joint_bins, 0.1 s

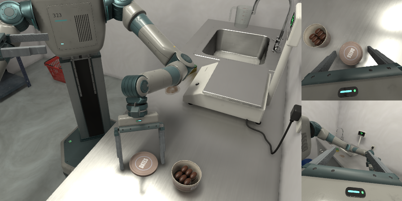R joints 38 30 1 131 -68 75 -20, 441 -103 1254, 1 100 -7, 99 0 10, 128. L joints 62 26 -59 93 -135 88 44, 758 129 926, 46 -7 -88, -16 -99 0, 128. Torso joints 724. Camera 1230 5 1571, -75 25 -62, 32 95 0

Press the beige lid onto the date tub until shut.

128 128 128 128 128 128 128 255 128 128 128 128 128 128 128 175 128
